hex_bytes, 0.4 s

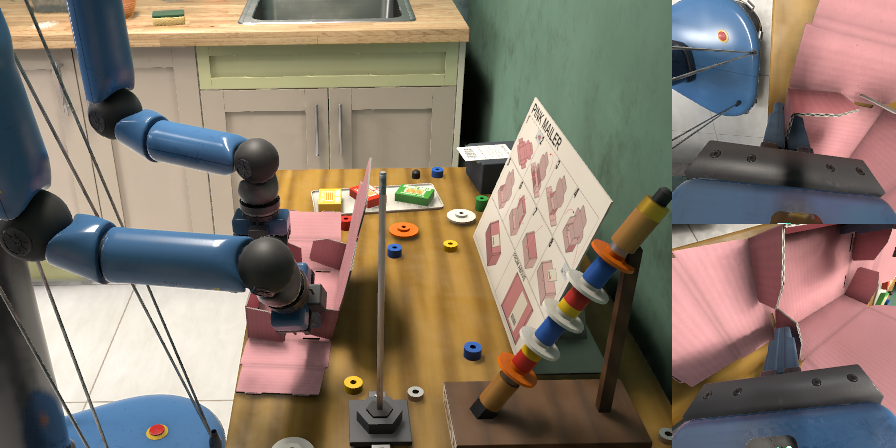R -51 701 984, 21 79 57, 5 -59 80, 0. L -140 738 1182, 0 100 1, 100 0 -7, 7. Base. Camera 753, -1 48 88, 100 2 0

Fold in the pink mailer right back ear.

7A297E9819387FA7CEFFC800800800800800800FEE800800800
